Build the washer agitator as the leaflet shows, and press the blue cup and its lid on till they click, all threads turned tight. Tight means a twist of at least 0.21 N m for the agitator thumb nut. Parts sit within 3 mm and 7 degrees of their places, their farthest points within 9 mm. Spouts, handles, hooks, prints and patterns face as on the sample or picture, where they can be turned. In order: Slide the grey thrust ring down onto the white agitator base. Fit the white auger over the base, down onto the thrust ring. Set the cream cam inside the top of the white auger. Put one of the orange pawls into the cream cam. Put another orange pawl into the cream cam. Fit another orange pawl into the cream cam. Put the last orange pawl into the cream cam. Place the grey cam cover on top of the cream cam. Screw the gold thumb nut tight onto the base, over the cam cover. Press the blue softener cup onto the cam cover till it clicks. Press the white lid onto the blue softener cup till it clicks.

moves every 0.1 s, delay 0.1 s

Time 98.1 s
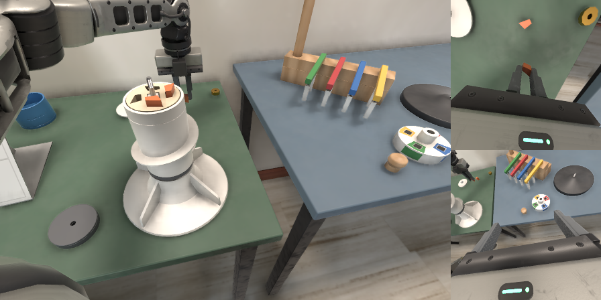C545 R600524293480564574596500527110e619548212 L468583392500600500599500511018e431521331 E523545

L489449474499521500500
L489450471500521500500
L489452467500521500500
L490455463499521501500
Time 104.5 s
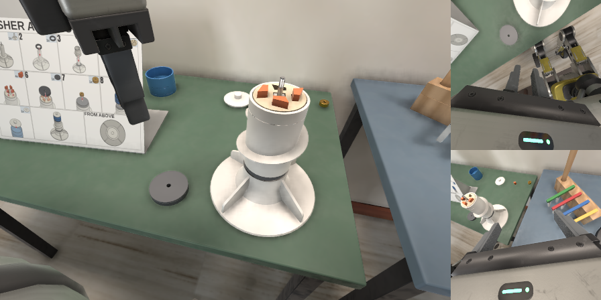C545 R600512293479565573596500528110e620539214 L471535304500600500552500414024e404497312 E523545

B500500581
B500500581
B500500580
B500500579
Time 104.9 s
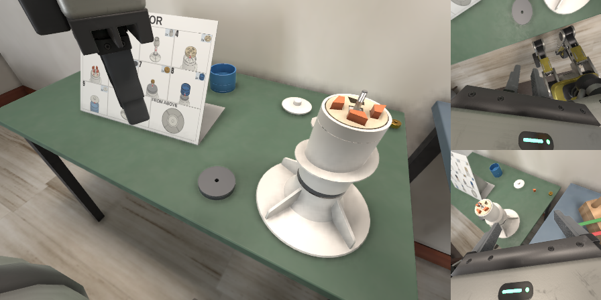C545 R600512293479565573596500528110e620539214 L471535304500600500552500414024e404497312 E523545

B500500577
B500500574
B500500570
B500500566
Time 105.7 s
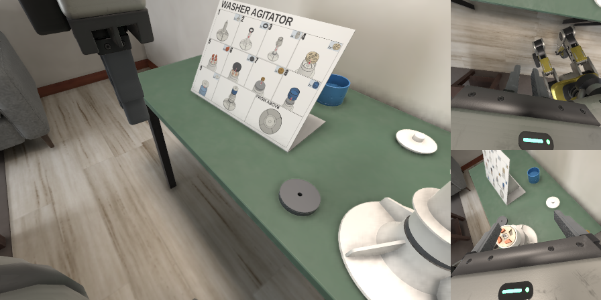C545 R600512293479565573596500527110e621539215 L471535304500600500552500414024e403497311 E523545

B500500535
B500500527
B500500519
R501500499 B500500511
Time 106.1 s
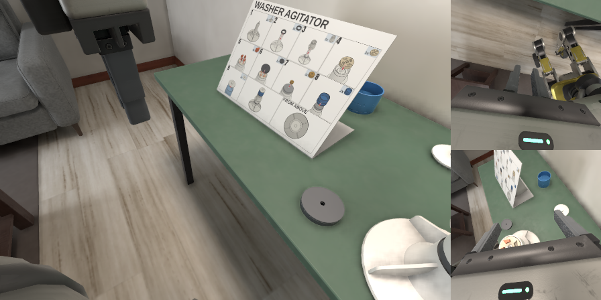C545 R600512293479565573596500527110e621539217 L472535304500600500552500414024e402497310 E523545

L501500500
hold
hold
hold
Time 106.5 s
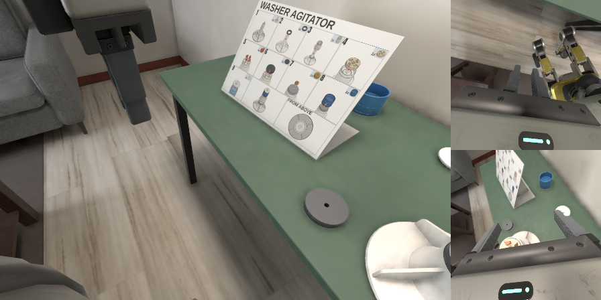C545 R600512293479565573596500527110e621539217 L472535304500600500552500414024e402497309 E523545

hold
E490499
E467495
E436490
E404485
E378481
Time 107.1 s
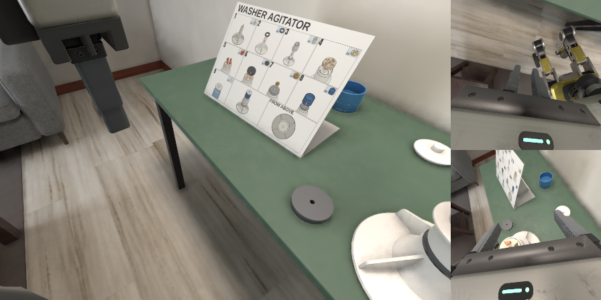C544 R592512304471565570592500539110e622539232 L464535301500600500562500421024e394497298 E517544

E360479
E354478
E359479
E375481
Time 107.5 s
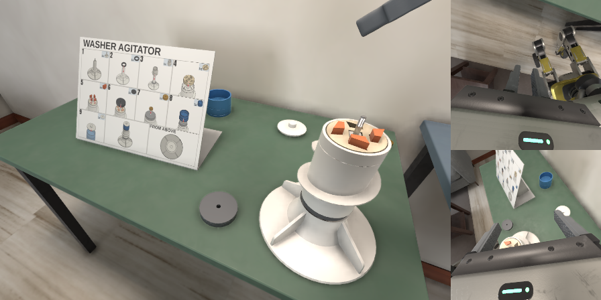C539 R538514345437565543557500582110e602541300 L432536272500600500594500467024e375498232 E484539

E401485
E436490
hold
hold
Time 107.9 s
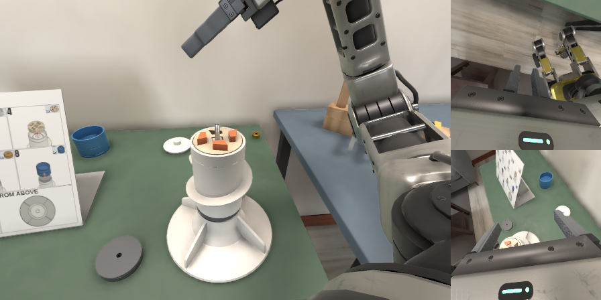C535 R482515351424565510513500599110e559542341 L421538238500600500599500514024e389500176 E457535

hold
hold
hold
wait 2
R500497500 L500497500
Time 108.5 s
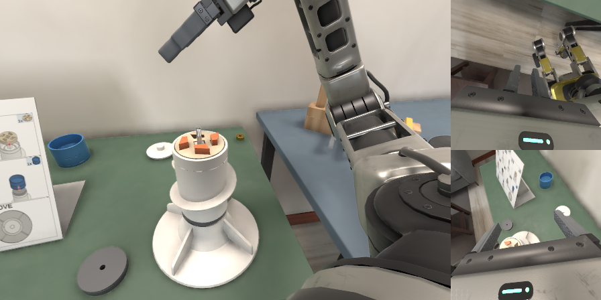C534 R477515350424565506508500600110e554542343 L421538235500600500598500518024e391500171 E454534

R500490500e500491500 L500490500e500491500
R500482500e500482500 L500482500e500482500
R500477500e499478500 L500477500e500478500
R500476500e498477501 L500476500e500478500
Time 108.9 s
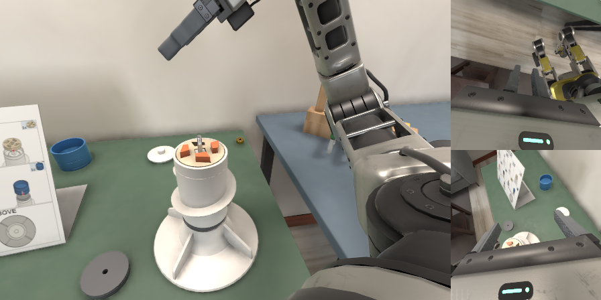C534 R476514350424565506508500600110e554543344 L421537235500600500598500518024e391501171 E454534

R500478500e499478500 L500478500e500478500
R500483500e503481499 L500483500e500480500
R500491500e504489498 L500492500e499488499
hold
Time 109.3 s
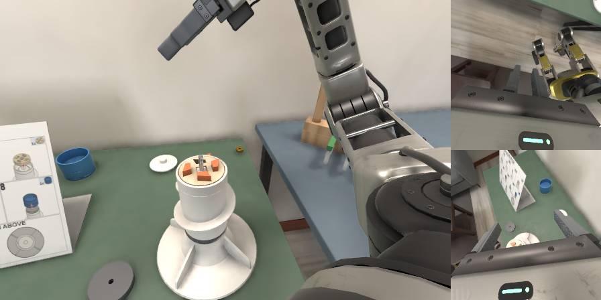C534 R476515350424565506508500600110e554543344 L421537235500600500598500518024e391500171 E454534

L500500500
R500500500
hold
hold
B495500507
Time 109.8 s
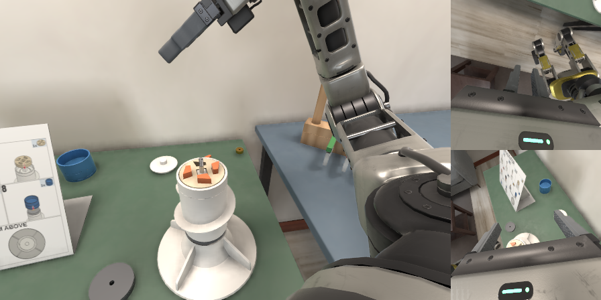C534 R477515350424565506508500600110e554542343 L421538235500600500598500518024e391500171 E454534

B483500522
B469499539
R500499498 B459498552
R500499499 B455498559
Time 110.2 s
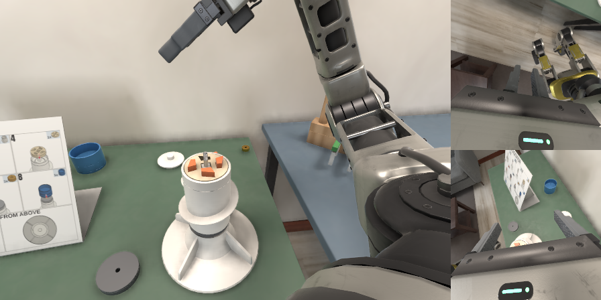C535 R477515350424565506508500600110e555542343 L421538235500600500598500518024e391500171 E454534

L500500499 B457498557
B464498547
L500500501 B476499531
B489499512
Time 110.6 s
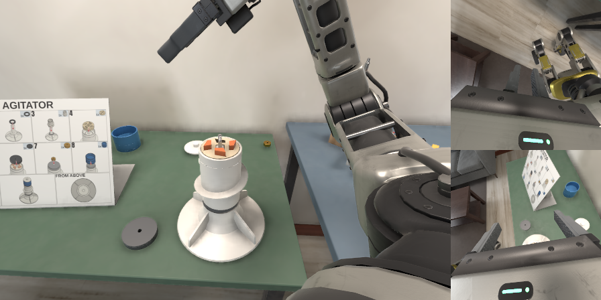C534 R476515350424565506508500600110e554542344 L421538234500600500598500518024e391500171 E454534

R500501502 L499500503 B493500492
B485500472
B472501456
R504499499 B463502445
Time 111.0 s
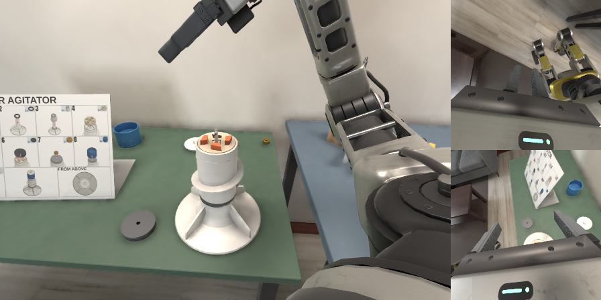C535 R477516350424565506508500600110e555542343 L421538235500600500598500518024e392500171 E454534

B459503440
B459502441
B465501449
B474501462
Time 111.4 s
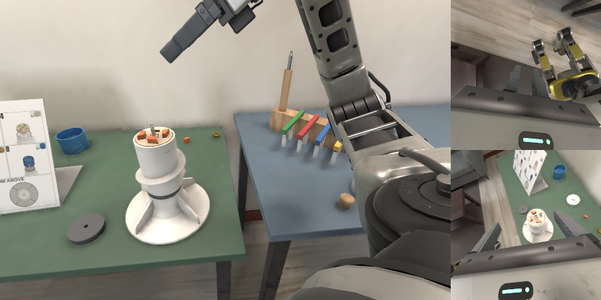C534 R477515351424564506508500600110e555542343 L421538235500600500598500518024e391500171 E454534

B486501479
R497500500 B500500494
R497500500 B516500501
B530500501
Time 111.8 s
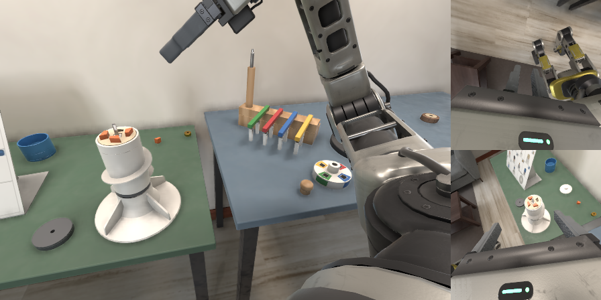C534 R477515350424564506508500600110e554542344 L421538235500600500598500518024e391500172 E454534

B542500500
R499501501 B551500500
B556500500
L499501500 B556500499
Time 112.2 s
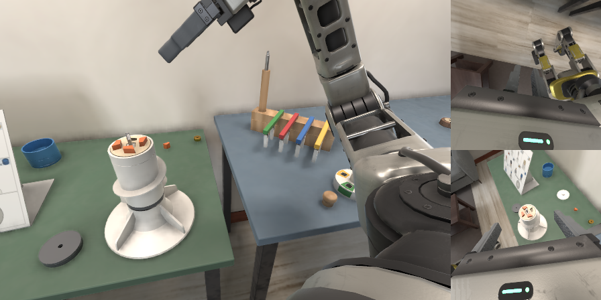C534 R476515350424564506508500600110e554542344 L421538235500600500598500518024e391500171 E454534

B552500499
B544500500
B532500500
B518500500
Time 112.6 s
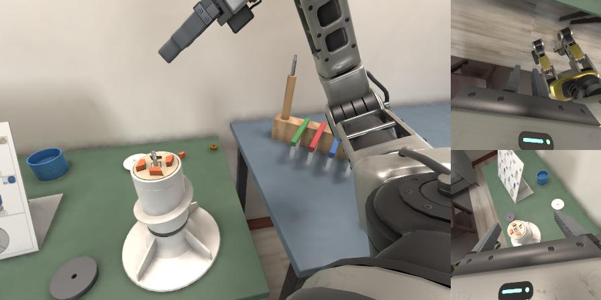C535 R477515350424565506508500600110e555542343 L421538235500600500598500518024e391500171 E454534

hold
hold
hold
hold
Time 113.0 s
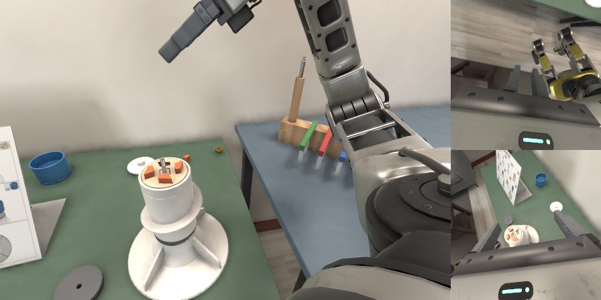C534 R476515350424565506508500600110e554542343 L421538235500600500598500518024e391500171 E454534

hold
hold
E501501
E516508
E544521
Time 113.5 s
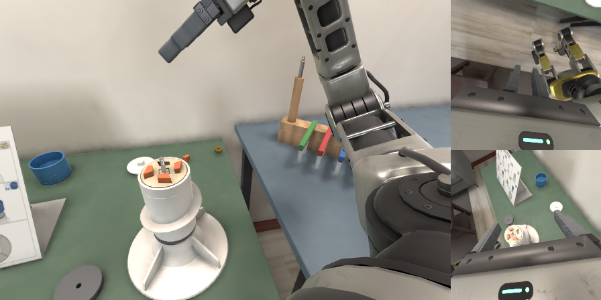C534 R477515350424565506508500600110e554542343 L421538235500600500598500518024e391500171 E454534

E573534
E586540
E577536
E549523
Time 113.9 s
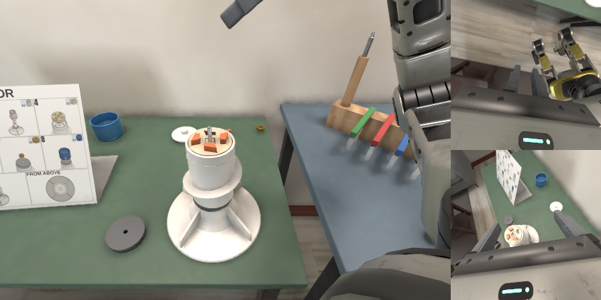C541 R507513352428565525533500594110e580540326 L424536254500600500600500493024e379498200 E468541

hold
hold
hold
hold
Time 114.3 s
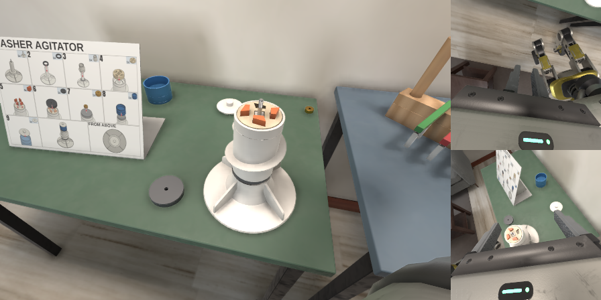C546 R527512350433565537548500588110e595539311 L429535267500600500597500477024e376497221 E478546

hold
hold
R500508508500501499496
R501517517499502498489
R502526525498502498500
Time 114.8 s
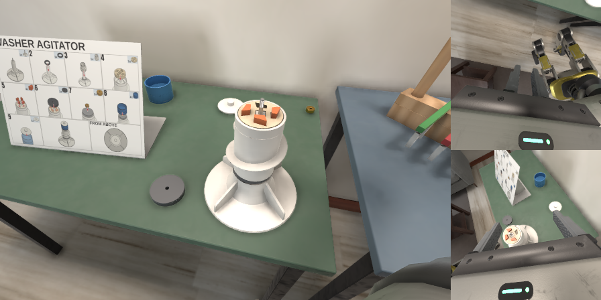C546 R527514352434565538549500587099e595539311 L429534267500600500597500476024e376497222 E478546

R503533532498503497492
R503539537498504496500
R504542540498504496492
R506544541498504496500
